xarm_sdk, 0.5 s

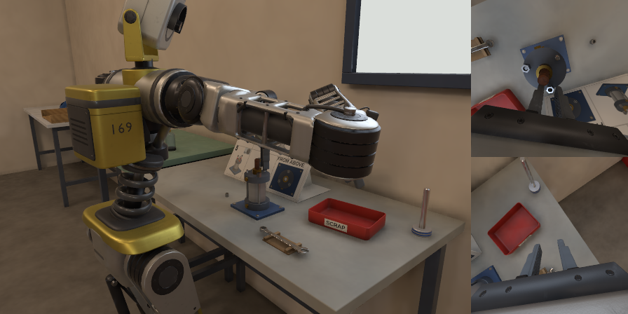R 362 -375 199, 37 -18 -91, -44 -90 0, 32. L 432 -22 149, 0 0 -100, 58 82 0, 21. Base. Camera -364 -765 473, 64 72 -26, 74 -67 -2
right.set_servo_cartesian([361.9, -375.3, 198.8, 180.0, -24.0, -26.0])
right.set_gripper_position(251)
left.set_servo_cartesian([432.2, -22.4, 149.3, 180.0, 0.2, 144.7])
left.set_gripper_position(164)
base.move(0.0, 0.0, 0.0)

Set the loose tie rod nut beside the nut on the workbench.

right.set_servo_cartesian([361.8, -375.3, 198.8, 179.9, -24.0, -25.9])
left.set_servo_cartesian([433.1, -22.0, 146.4, 180.0, 0.1, 144.0])
left.set_gripper_position(1)
